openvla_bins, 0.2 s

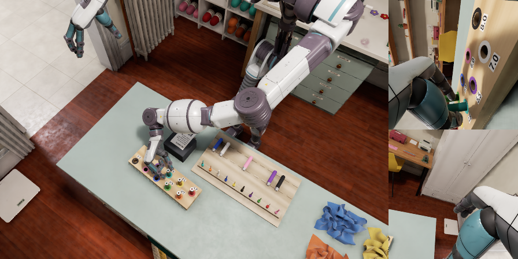R -319 -288 906, -1 48 88, -83 49 -28, 119, tips 21 -13 152, 30 130 154, 6 130 155. L -127 189 1237, 59 75 28, 62 -65 43, 14, tips 21 -33 153, 23 -83 155, 9 -53 88. Base. Camera 1242, 1 -49 -87

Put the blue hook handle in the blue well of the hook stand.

128 128 128 128 128 128 255 128 128 128 128 128 128 128 128 128 126 126 127 128 128 128 32 128 128 128 128 128 128 128 128 129 128 128 128
